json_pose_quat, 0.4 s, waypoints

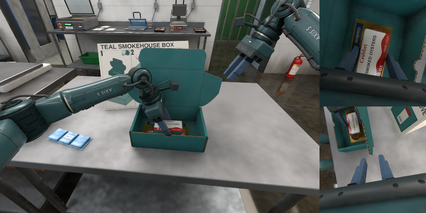R 599 -192 214, -1 48 -88, 100 1 -1, 28. L 517 12 41, 0 -44 -90, -100 0 0, 63. Base. Head 5 36. Camera 117 7 412, 81 7 -58, 8 -100 0
{"right": {"position": [0.599, -0.192, 0.214], "rotation": [0.177, -0.682, -0.689, -0.170], "gripper": 0.028}, "left": {"position": [0.517, 0.012, 0.041], "rotation": [0.159, 0.691, -0.687, 0.157], "gripper": 0.063}, "base": [0.000, 0.000, 0.000], "head": [0.084, 0.620]}

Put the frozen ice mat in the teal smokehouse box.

{"right": {"position": [0.599, -0.191, 0.213]}, "left": {"position": [0.517, 0.012, 0.045], "rotation": [0.156, 0.696, -0.683, 0.158], "gripper": 0.071}}
